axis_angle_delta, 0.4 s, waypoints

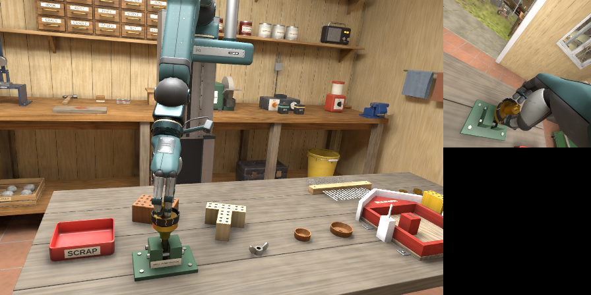R 676 -231 144, -1 0 -100, 93 -37 -1, 39, tips 15 19 124, 21 74 125, 4 74 125. Base. Camera 1269 -359 445, -89 36 -28, 35 93 7

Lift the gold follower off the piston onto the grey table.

position: 0.0 0.0 -0.4; rotation: -0.33 -0.85 0.41 0.2; gripper: 4.0; thumb: -0.1 -0.1 0.0; index: 0.0 0.0 0.1; middle: 0.0 0.0 0.0
base: 0.0 0.0 0.0
